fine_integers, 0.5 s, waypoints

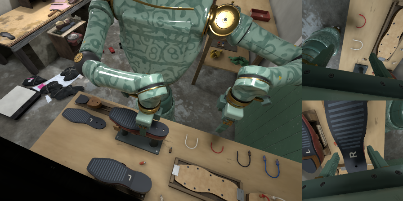R 442 79 988, 2 -4 -100, -100 -4 -2, 70. L 336 339 1006, 0 0 -100, 100 -2 0, 88. Base. Camera 686 163 1498, -56 -16 -81, -32 95 3
44209,7854,98751,22456,-21686,698,7018,33566,33927,100637,22385,22025,1,8766,0,0,0

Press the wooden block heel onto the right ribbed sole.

43562,5860,102829,20930,-23118,683,7619,33563,33920,100632,22385,22024,0,8766,13,9,1
